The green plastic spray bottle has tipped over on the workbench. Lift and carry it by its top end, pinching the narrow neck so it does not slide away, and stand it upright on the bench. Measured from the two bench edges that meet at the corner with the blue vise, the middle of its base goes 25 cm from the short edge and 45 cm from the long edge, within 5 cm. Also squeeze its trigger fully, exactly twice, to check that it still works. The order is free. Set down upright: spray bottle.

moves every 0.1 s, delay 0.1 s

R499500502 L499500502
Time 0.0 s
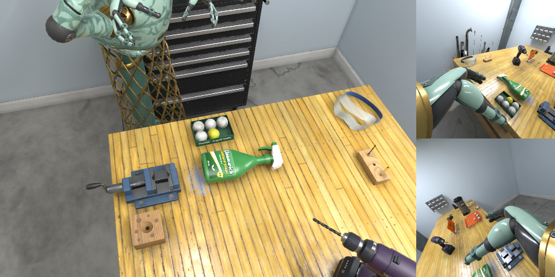C555 R464612408581538455448509415081t513490603i518589604m503590605e403628430 L493656478483561423401489513080t513510603i518411604m503411605e507613559

R499502502 L499502502
R500506502e501507500 L500507502e501508499
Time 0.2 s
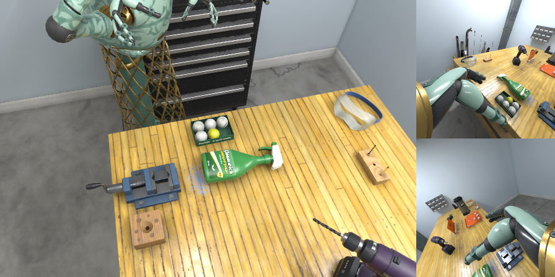C555 R464612408581538455448509415081t513490603i518589604m503590605e403628430 L493656478483561423401489513080t513510603i518411604m503411605e507613559

R500513502e501514500 L500513501e501515499
R500519502e500520499 L500519501e501520499
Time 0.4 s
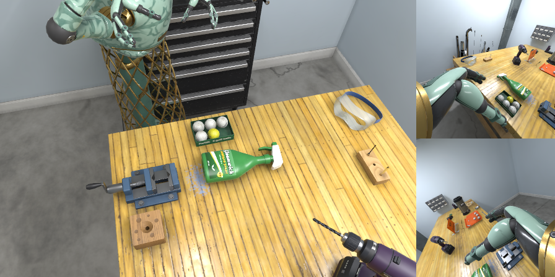C555 R464614408581538455448509415081t513490603i518589604m503590605e403630429 L493658478483561423401489513080t513510603i518411604m503411605e507615559

R499524502e500523499 L499524502e501521497
R499525502e499524498 L499526502e501522497
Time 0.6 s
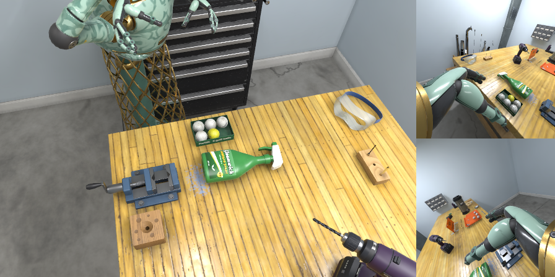C555 R464619408581538455448509415081t513490603i518589604m503590605e403634429 L493663478483561423401489513080t513510603i518411604m503411605e507619558

R499522502e500522499 L499522502e501522498
R500519502e501520500 L499519502e501521499
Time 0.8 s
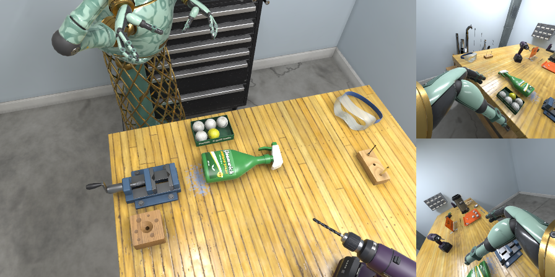C555 R464625408581538455448509415081t513490603i518589604m503590605e403639429 L493669478483561423401489513080t513510603i518411604m503411605e507623558

R500519502e501520500 L500519502e501520499
R499519502e500520500 L500520502e501520499
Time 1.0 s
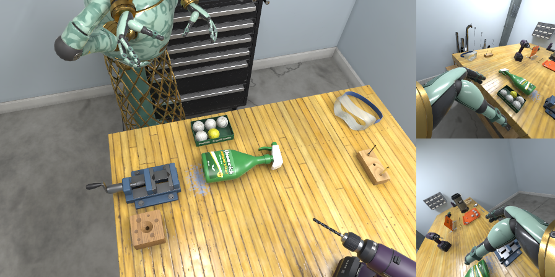C555 R464629408581538455448509415081t513490603i518589604m503590605e403644429 L493673478483561423401489513080t513510603i518411604m503411605e507628558

R499519502e500520500 L500520502e500520499
R500520502e501521499 L499520501e500520498
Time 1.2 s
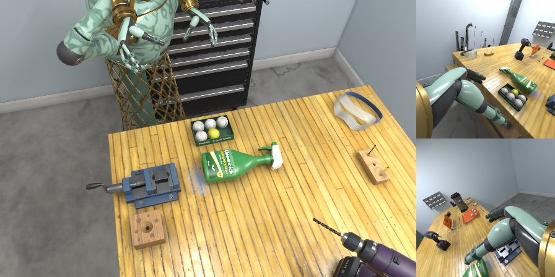C555 R464634408581538455448509415081t513490603i518589604m503590605e403648429 L493678478483561423401489513080t513510603i518411604m503411605e508632558

R500520502e501521499 L499520501e501521498
R499518502e501520500 L500519501e501521499
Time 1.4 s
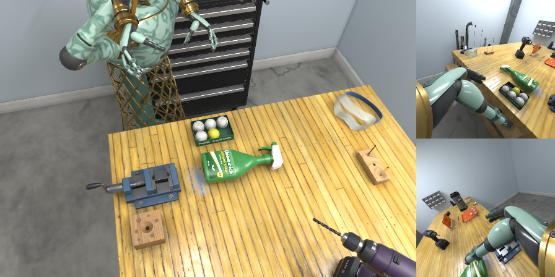C555 R464638408581538455448509415081t513490603i518589604m503590605e403653429 L493682478483561423401489513080t513510603i518411604m503411605e507637558

R499519502e500520500 L500519502e500521500
R500517502e501519501 L499517502e500520501
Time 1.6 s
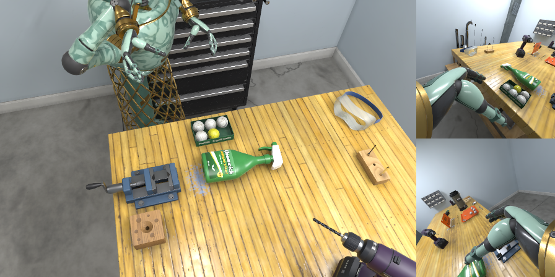C555 R464642408581538455448509415081t513490603i518589604m503590605e403657429 L493687478483561423401489513080t513510603i518411604m503411605e508641558

R500512502e502516501 L499513502e499518502
R499506502 Le500510501
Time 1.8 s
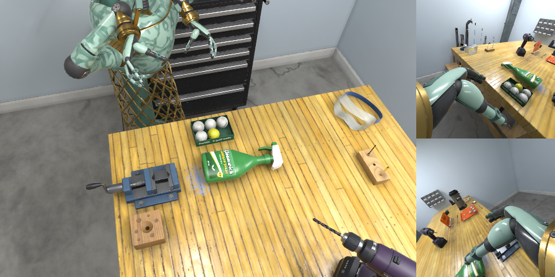C555 R464646408581538455448509415081t513490603i518589604m503590605e403661429 L493690478483561423401489513080t513510603i518411604m503411605e507646558

hold
hold
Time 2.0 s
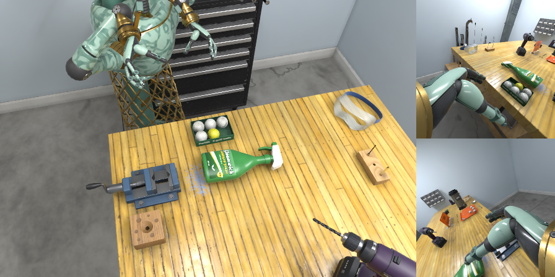C555 R464647408581538455448509415081t513490603i518589604m503590605e404663430 L493691478483561423401489513080t513510603i518411604m503411605e507648559

hold
hold
R509507499499498501500t500506501i500494501m500493500
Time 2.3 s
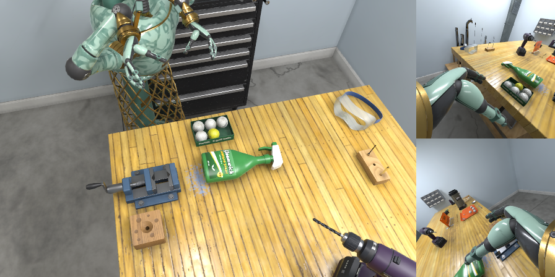C555 R464647408581538455448509415081t513490603i518589604m503590605e403663429 L493691478483561423401489513080t513510603i518411604m503411605e507648559

R519515496498495503500t500512501i500488501m500488500
R528522493497493505500i500487501m500488500
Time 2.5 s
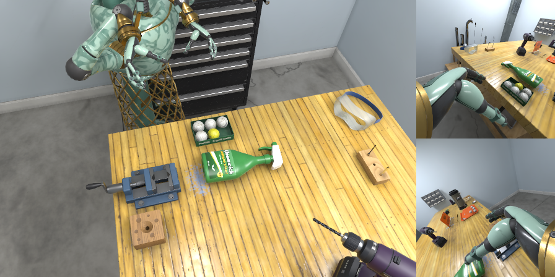C555 R466648408581539456449508414081t513491604i518588605m503588605e404664429 L493691478483561423401489513080t513510603i518411604m503411605e507648559

R534527491496491506500t500512500i500489500m500488500
R537531490496490507500t500511500i500489500m500488500
